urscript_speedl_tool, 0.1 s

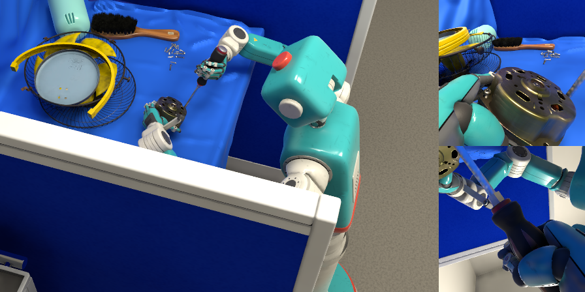R 4 1291 1146, -82 -39 -43, 40 15 -90, 0, tips 9 33 77, 14 31 79, 3 25 76, -8 31 78, -19 31 71. L -69 1416 1105, 46 68 57, 68 15 -72, 63, tips 10 19 75, 14 -76 78, 2 -76 80, -8 -72 79, -19 -68 68. Camera 1457, 4 81 58, 100 -4 0

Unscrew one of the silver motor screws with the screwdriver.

speedl(in_tool([0.001, 0.010, 0.001, -0.53, -0.13, 0.01]), a=5) # right
rq_move(254) # right
set_thumb([0.000, 0.000, 0.000]) # right
set_index([0.000, 0.000, 0.000]) # right
set_middle([0.000, 0.000, 0.000]) # right
set_ring([0.000, 0.000, 0.000]) # right
set_little([0.000, 0.000, 0.000]) # right
speedl(in_tool([0.000, 0.000, 0.000, 0.00, 0.00, 0.00]), a=5) # left
rq_move(0) # left
set_thumb([0.000, 0.000, 0.000]) # left
set_index([0.000, 0.000, 0.000]) # left
set_middle([0.000, 0.000, 0.000]) # left
set_ring([0.000, 0.000, 0.000]) # left
set_little([0.000, 0.000, 0.000]) # left
